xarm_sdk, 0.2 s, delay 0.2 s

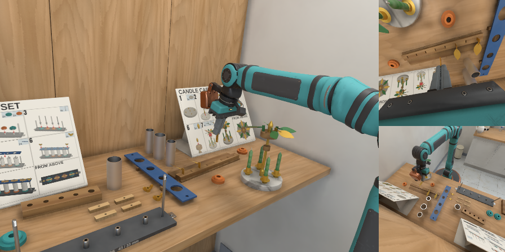R 610 -171 161, 25 -3 -97, 14 99 1, 1. Camera 56 700 517, 59 -74 -32, -77 -64 8
arm.set_servo_cartesian([609.7, -170.7, 161.1, 179.5, 14.6, 171.6])
arm.set_gripper_position(5)

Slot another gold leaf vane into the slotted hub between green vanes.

arm.set_servo_cartesian([530.7, -225.1, 225.1, 180.1, 16.2, 171.7])
arm.set_gripper_position(0)
